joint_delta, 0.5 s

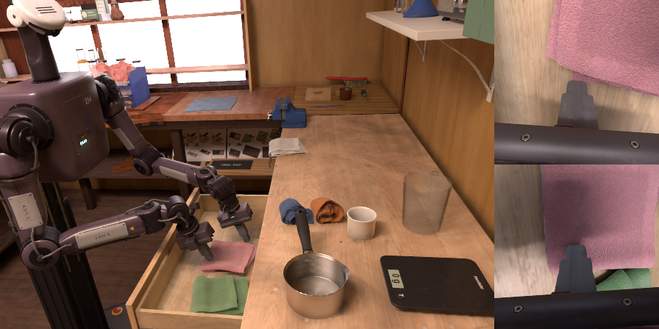R joints -3 5 -29 100 0 -73 -60, 460 -36 766, 34 13 -93, 94 -2 34, 0. L joints 18 8 -28 78 -21 -71 -43, 564 87 750, 34 -1 -94, -94 2 -34, 0. Torso joints 753. Base. Camera 752 -954 1514, -14 90 -42, 99 12 -7

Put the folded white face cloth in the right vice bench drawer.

R543547458575528482522534 L421527533687496494492531 B500500500
